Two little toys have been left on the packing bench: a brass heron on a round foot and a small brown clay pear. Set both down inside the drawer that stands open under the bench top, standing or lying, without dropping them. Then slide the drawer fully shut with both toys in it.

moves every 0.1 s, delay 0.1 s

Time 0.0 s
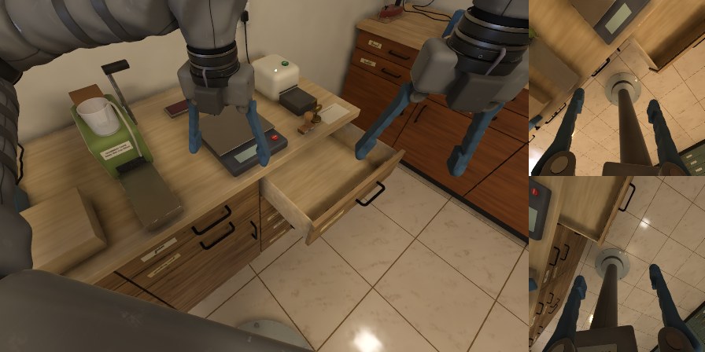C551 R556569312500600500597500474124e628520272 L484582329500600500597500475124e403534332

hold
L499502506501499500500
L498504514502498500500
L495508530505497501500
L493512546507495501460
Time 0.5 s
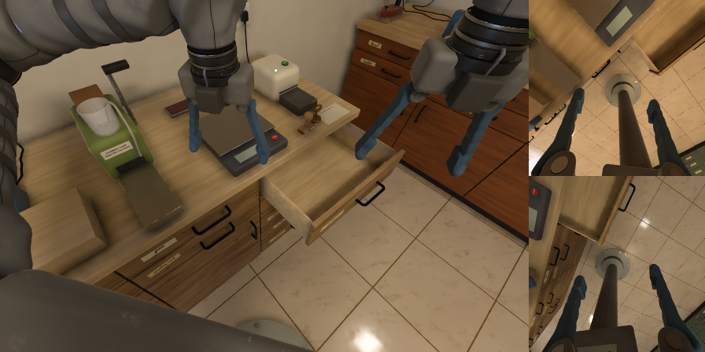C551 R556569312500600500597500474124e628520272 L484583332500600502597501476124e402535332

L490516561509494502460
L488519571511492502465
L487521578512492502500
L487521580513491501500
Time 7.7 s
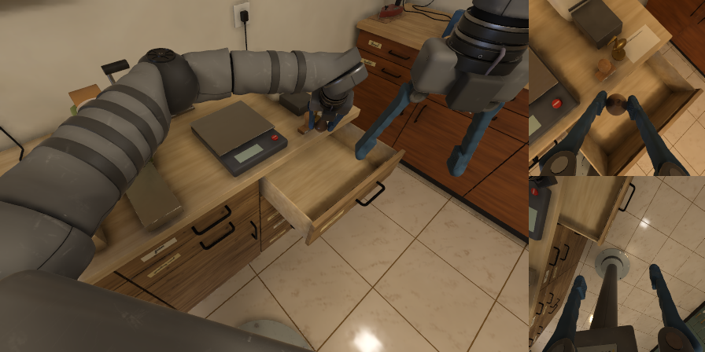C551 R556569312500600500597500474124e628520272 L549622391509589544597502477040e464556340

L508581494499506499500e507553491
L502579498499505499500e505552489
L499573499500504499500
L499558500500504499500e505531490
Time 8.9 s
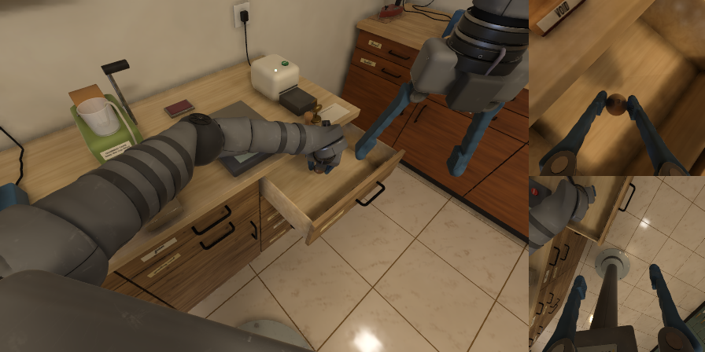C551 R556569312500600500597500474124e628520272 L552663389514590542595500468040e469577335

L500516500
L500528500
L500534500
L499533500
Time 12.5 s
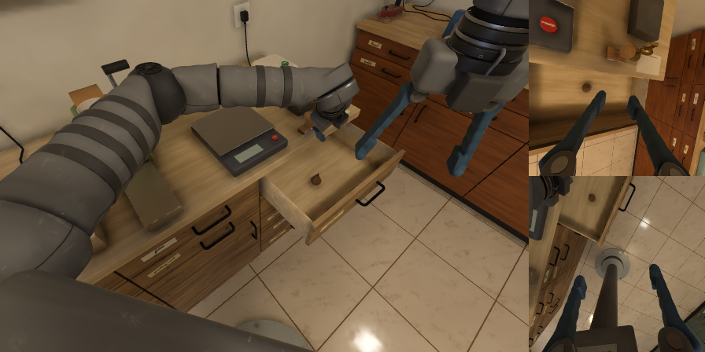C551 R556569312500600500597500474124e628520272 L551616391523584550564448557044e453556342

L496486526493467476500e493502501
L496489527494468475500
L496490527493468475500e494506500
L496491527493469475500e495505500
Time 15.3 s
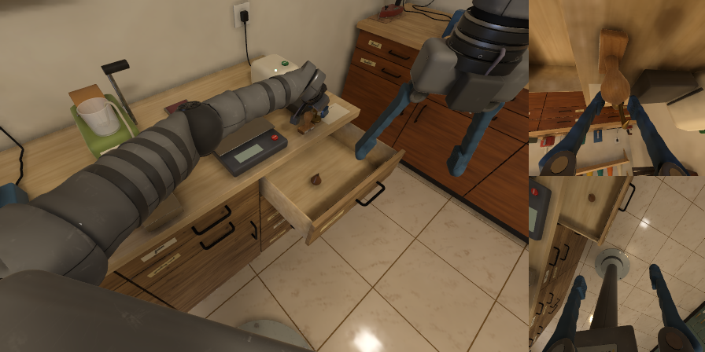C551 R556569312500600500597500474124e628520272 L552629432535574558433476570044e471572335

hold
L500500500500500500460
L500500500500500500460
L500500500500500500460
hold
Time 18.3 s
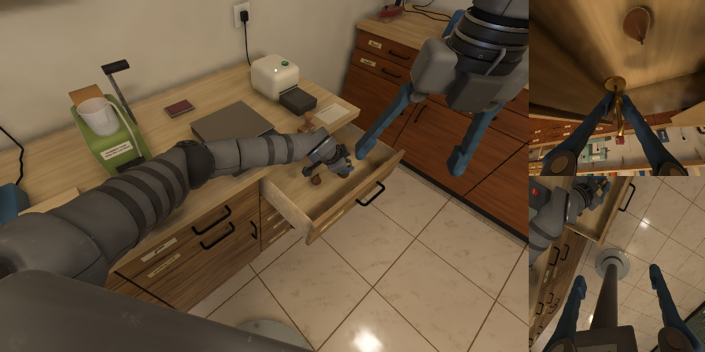C551 R556569312500600500597500474124e628520272 L576656385560573533477476594011e462591331

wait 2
L500508500498500501500
L500518499496500503500
L499530499494500504500
L499537499493500505500
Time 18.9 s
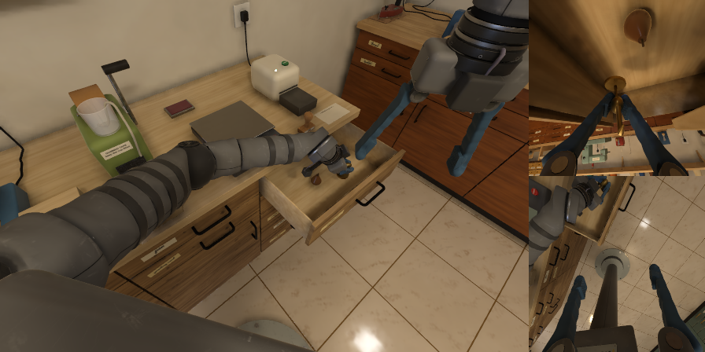C551 R556569312500600500597500474124e628520272 L576658385559574532477477595011e464591330

L499536499494500505500
L499530500495500504500
L499522500
L499516500
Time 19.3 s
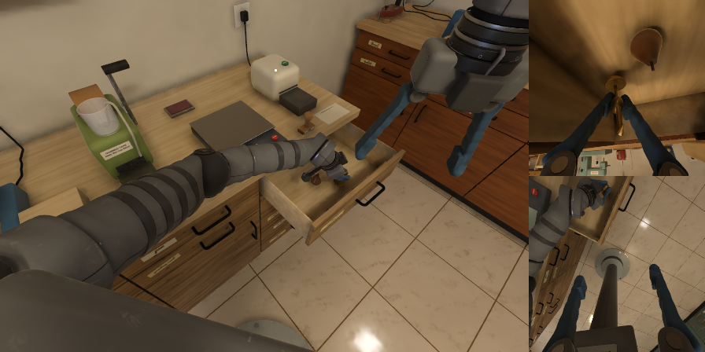C551 R556569312500600500597500474124e628520272 L576671384555580526479483596011e473594326

L500510500
hold
hold
hold
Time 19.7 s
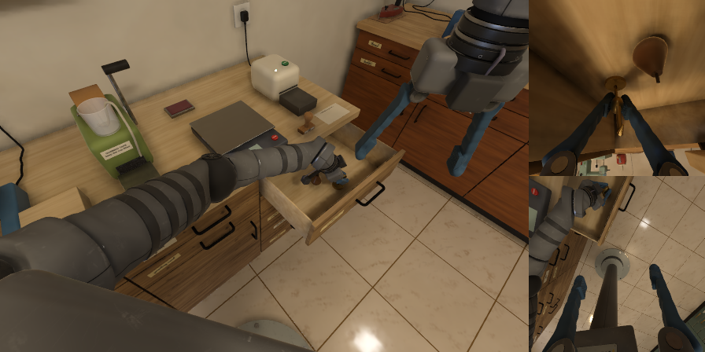C551 R556569312500600500597500474124e628520272 L576673385554580525479484596011e474594325

L499503500500499500536
hold
hold
hold
hold
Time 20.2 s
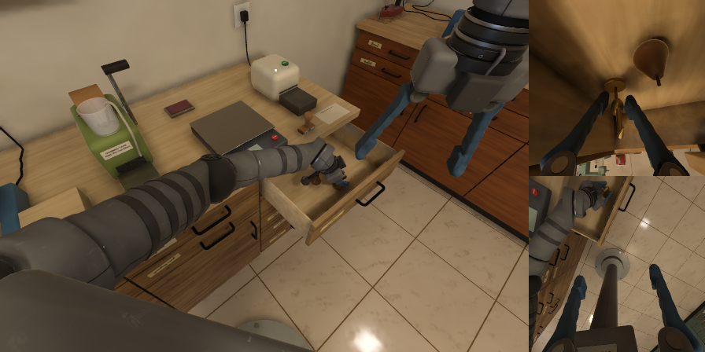C551 R556569312500600500597500474124e628520272 L576674384554580526478484596047e474595325

L500500500
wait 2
R504507504501501501500 L497492498
R509515508502503502500 L494483496
R517528515504506503500 L488469493
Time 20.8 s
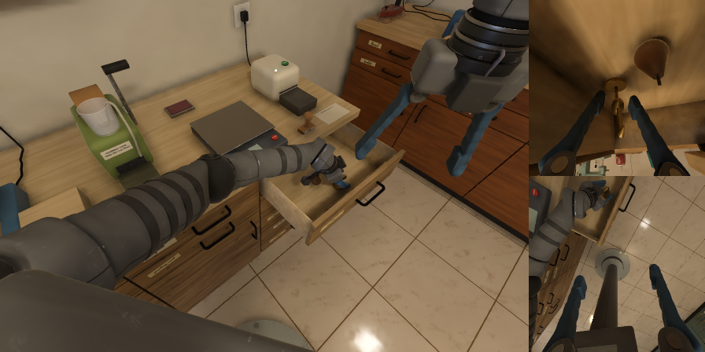C551 R557571313499600501596501473124e629521271 L575672384554580526478483596047e472594326

R523539521506509505460 L485458489
R529550526507511506460 L483448488
R533556530508512508460 L485440489
R535560532508513508500 L489434492
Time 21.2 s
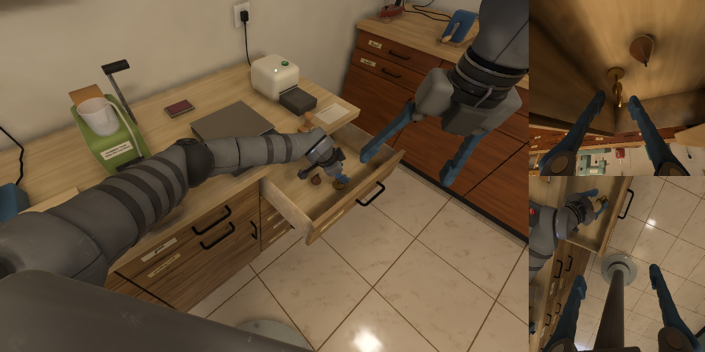C551 R566585320493599508593509463110e637533266 L570657381554580527478483596047e459588333

R536561533508513509460 L492428494499502501500
R536562533508514509460 L488427492501504501500
R537562534508514509460 L478430487503507503500e468462514
R537562533508513510460 L464441478507511504500e454466511
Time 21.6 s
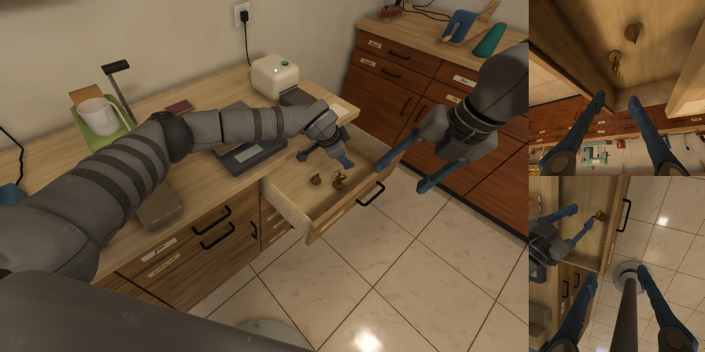C551 R578606331485597517584522451057e643548257 L566634378554580526481481596047e450575339

R537561533508513510460 L452451472509515505500
R537561533508513510460 L443463466511518506500
R535561532507513510500 L438471463512520507500
R530562528506511509500 L435477461512521507500
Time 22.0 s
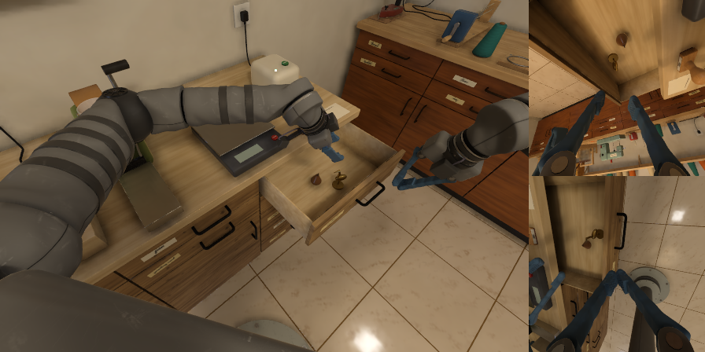C551 R588623340478594526575533443000e645557252 L551620370554579527496470595047e436568341

R525563523505509508500 L435479461512521507500
R517562516504506505500 L434481461512521508500
R511561510503504503500 L435482461512520508500
R505559505 L439482464511519507500
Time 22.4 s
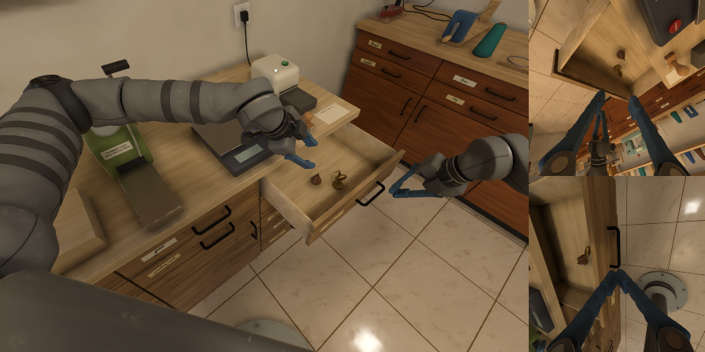C551 R596644347473591533566542438000e644567250 L530613358555579527520457588047e414560338

R501557502 L444484467510517506500
R500556501 L456487473508514505500
R500554501 L468491480506511504500
R500546500 L481495488503507503500
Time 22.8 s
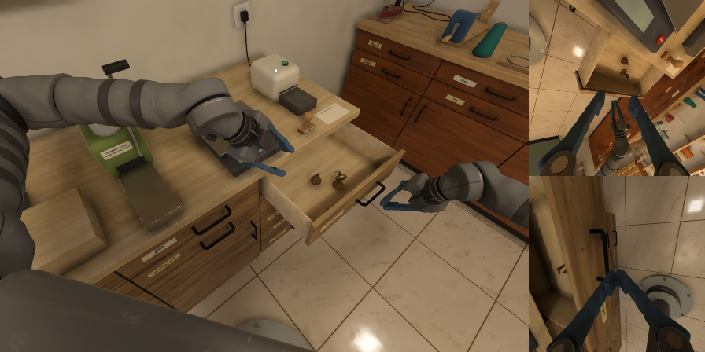C551 R597665348473590534565543437000e641578252 L511608347555579526539448576047e392553328

R500536500 L491498495
R500521500
hold
hold
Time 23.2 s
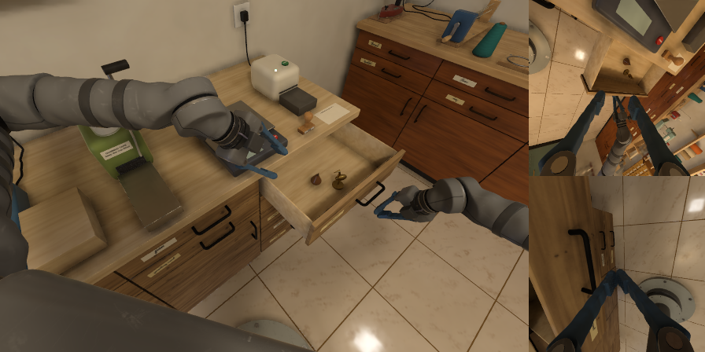C551 R597674348473590534565543437000e639582253 L509607346554580526542448574047e390552326

hold
R495500506
R490500512
R484500520
R480500525
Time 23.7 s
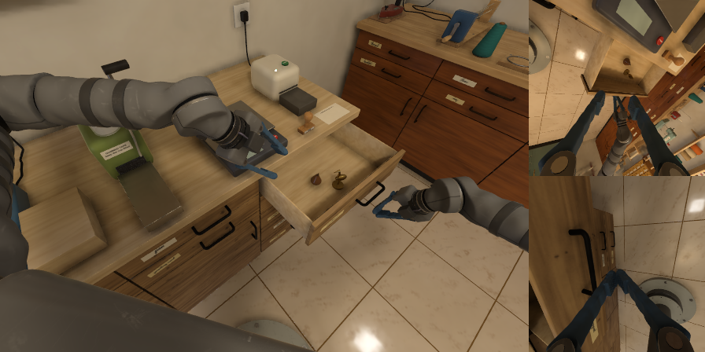C551 R595674350473590534565543437000e637583256 L509607346554580525542448574047e390552326

R474500533
R468500540
R462499547
R459499549
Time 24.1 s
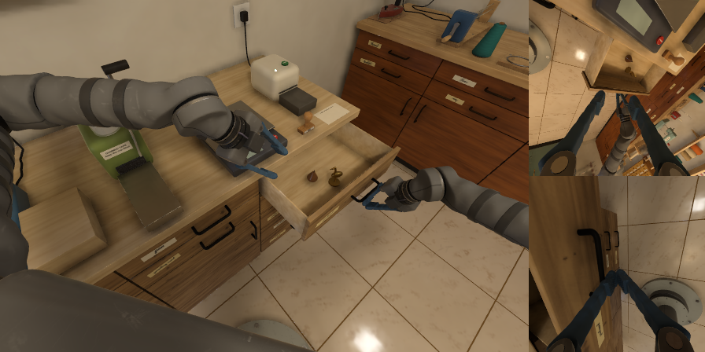C551 R589675359473590534565543437000e632585264 L509607346554580526542448574047e390552327

R459498550
R458498550
R458498550
R458498550
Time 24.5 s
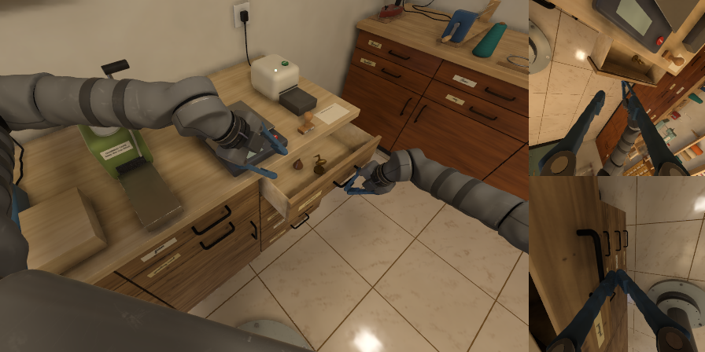C551 R576675375473590534565543437000e619588279 L509607346554580526542448574047e390552326

R459498549
R460498547
R466498540
R473498532
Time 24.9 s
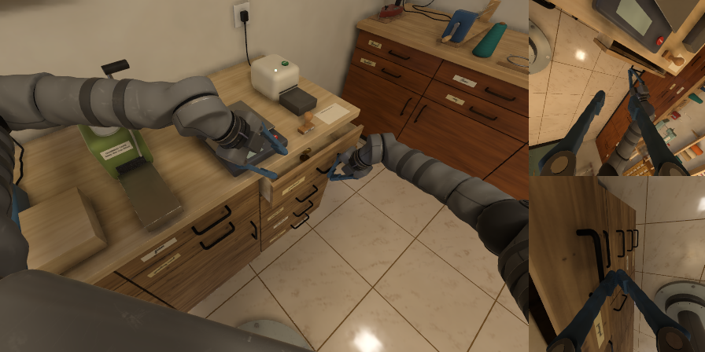C551 R562675392473590533565543437000e596588295 L509607346554580525542448574047e390552326

R480498524
R485498518
R488498515
R489498513
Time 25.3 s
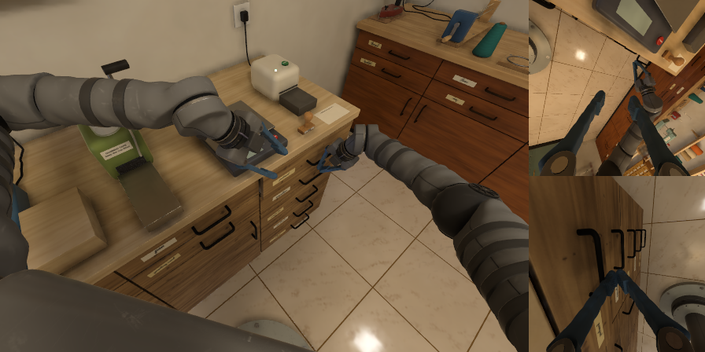C551 R557675399473590534565543437000e586588300 L509607346554580525542448574047e390552326

hold
R495498506
hold
hold
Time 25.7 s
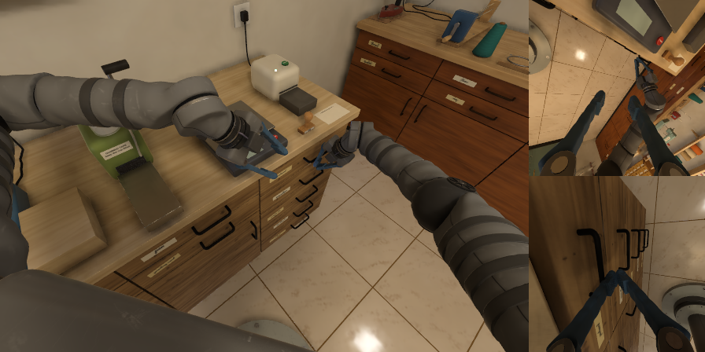C551 R554675402473590534565543437000e578587302 L509607346554580525542448574047e390552326

hold
hold
R505498494
R512498486500500500540
R523495472500500500540
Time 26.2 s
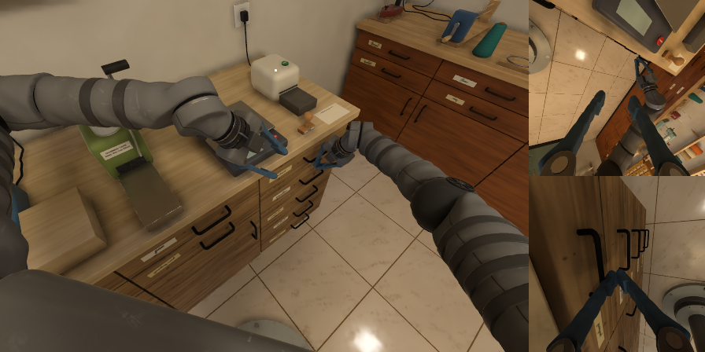C551 R554674402473590534565543437000e583587301 L509607346554580525542448574047e390552326

R532493461500500500540
R537488454500499500540 L500500500
R538485452500499501540
R533486458499499501540
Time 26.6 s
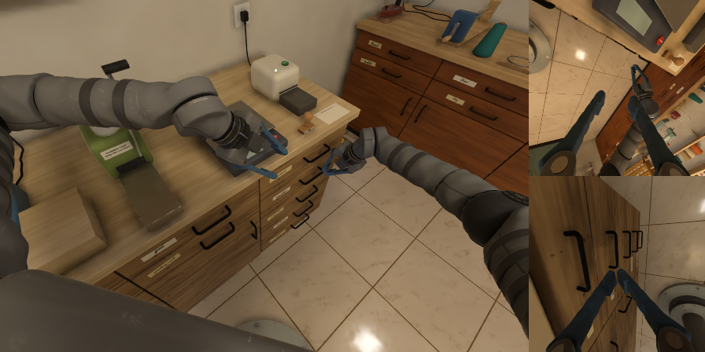C551 R563672392474590535565543437013e601587293 L509607346554580525542448574047e390552326

R525488467499500501540
R515493480499500501528
hold
hold
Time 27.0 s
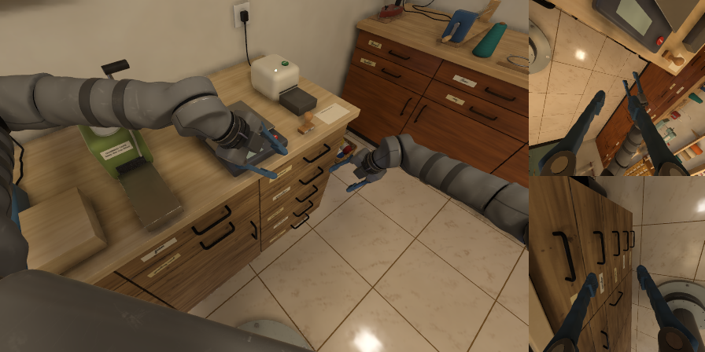C551 R572668380473590535565544437080e618584282 L509607346554580525542448574047e390552326

hold
hold
hold
hold
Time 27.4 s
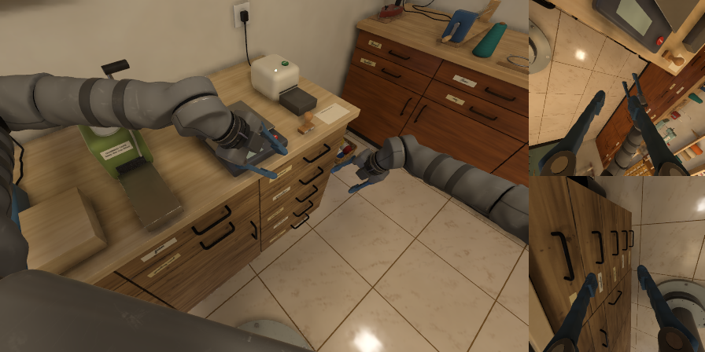C551 R573668379473590534565544437080e618584282 L509607346554580525542448574047e390552326

hold
hold
hold
hold
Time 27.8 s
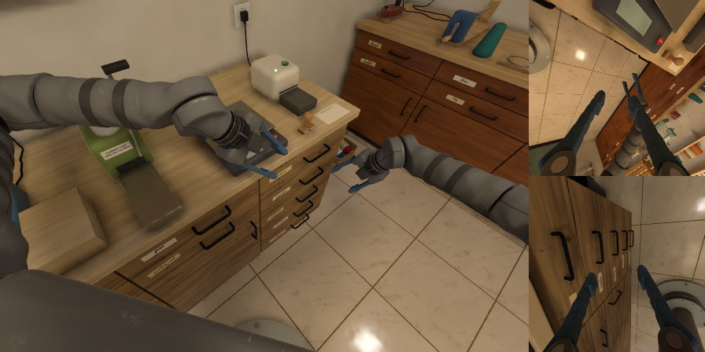C551 R573668379473590534565544437080e618584282 L509607346554580525542448574047e390552326

hold
hold
hold
hold
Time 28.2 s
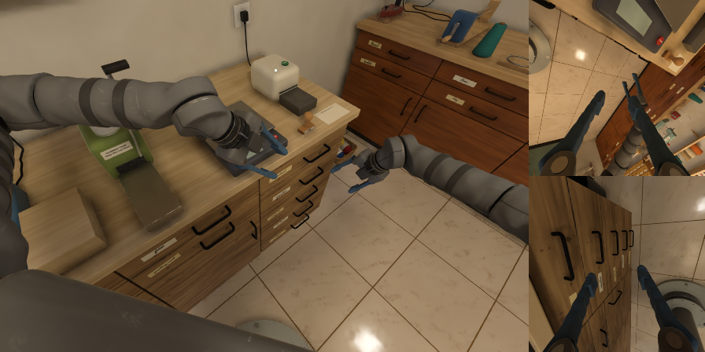C551 R573668379473590534565544437080e618584282 L509607346554580525542448574047e390552326

done
